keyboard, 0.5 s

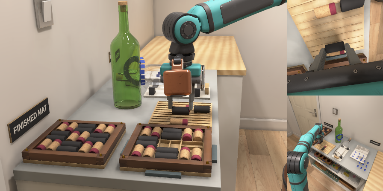R 98 340 921, 0 100 0, 98 0 -20, 49. Camera 405, -1 32 95, 100 3 0

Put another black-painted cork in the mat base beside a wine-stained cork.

> d5 r6 s138 q1 x10
